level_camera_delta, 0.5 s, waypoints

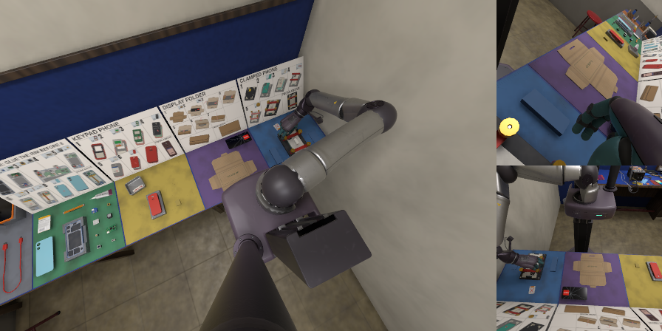R 219 824 508, -2 100 -1, -84 -3 -55, 44, tips 14 18 124, 23 77 125, 6 77 125, -10 41 62, -21 39 56. Base. Camera 932, 0 93 36, 100 0 0

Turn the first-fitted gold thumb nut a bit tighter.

R493426468500500500501t500499500i501500500m500500500r500500503l500500503 B500500500
